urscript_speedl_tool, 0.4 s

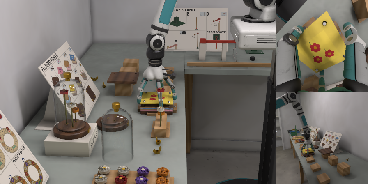R 67 672 1718, 0 100 0, -100 0 10, 150, tips 0 -85 147, 89 -29 145, 49 66 147, -49 66 147, -89 -29 145. Base. Camera 730, -1 35 94, 100 1 0

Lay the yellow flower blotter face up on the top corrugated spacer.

speedl(in_tool([0.001, 0.000, 0.033, 0.00, 0.00, 0.00]), a=5)
rq_move(38)
set_thumb([0.000, 0.000, 0.000])
set_index([0.000, 0.000, 0.000])
set_middle([0.000, 0.000, 0.000])
set_ring([0.000, 0.000, 0.000])
set_little([0.000, 0.000, 0.000])
set_base([0.000, 0.000, 0.000])
